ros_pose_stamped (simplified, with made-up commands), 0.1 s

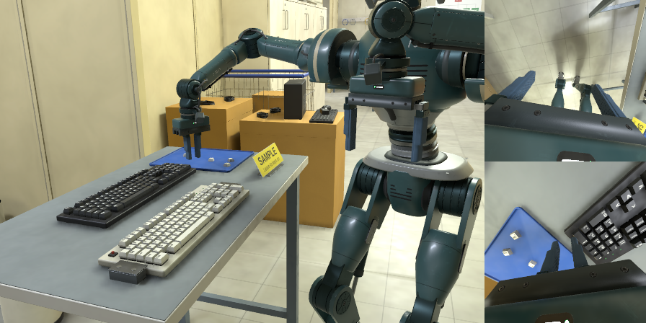R 322 -551 60, 0 0 -100, 99 -13 0, 23. L 489 171 228, 0 0 -100, 0 -100 0, 110. Base. Camera 1171 508 419, -68 -68 -28, -70 72 -3
right_pose: {position: {x: 0.3219, y: -0.5510, z: 0.0602}, orientation: {x: -0.750, y: -0.661, z: -0.001, w: 0.001}}
right_gripper: {position: 0.0230}
left_pose: {position: {x: 0.4893, y: 0.1706, z: 0.2279}, orientation: {x: 1.000, y: 0.001, z: 0.000, w: 0.001}}
left_gripper: {position: 0.1100}
base: {forward: 0.0000, left: 0.0000, turn_left: 0.000}

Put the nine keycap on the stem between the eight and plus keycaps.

right_pose: {position: {x: 0.2875, y: -0.6081, z: 0.0552}, orientation: {x: -0.789, y: -0.614, z: -0.001, w: 0.001}}
left_pose: {position: {x: 0.4893, y: 0.1703, z: 0.2277}, orientation: {x: 1.000, y: 0.001, z: 0.000, w: 0.000}}
base: {forward: 0.0001, left: 0.0000, turn_left: 0.000}
